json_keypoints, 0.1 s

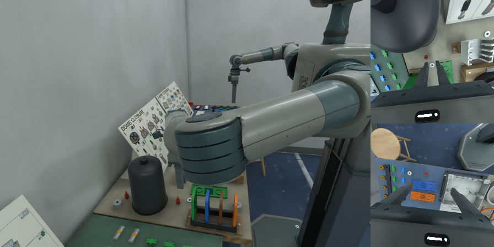R 351 -604 170, 0 0 -100, 0 100 0, 128. L 538 219 86, -1 -1 -100, 0 -100 1, 24. Base. Camera 373 785 601, 22 -88 -41, -97 -22 -4
{"right": {"points": [351.5, -604.5, 289.9, 351.3, -678.4, 169.8, 351.4, -530.4, 170.0]}, "left": {"points": [538.9, 219.5, 206.0, 538.2, 196.4, 86.2, 538.3, 240.8, 85.9]}, "base": [0.0, 0.0, 0.000]}

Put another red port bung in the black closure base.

{"right": {"points": [351.4, -604.3, 289.2, 351.3, -678.3, 169.3, 351.4, -530.3, 169.2]}, "left": {"points": [549.5, 242.7, 179.0, 549.4, 220.1, 59.1, 549.5, 264.5, 58.9]}, "base": [0.0, 0.1, 0.001]}
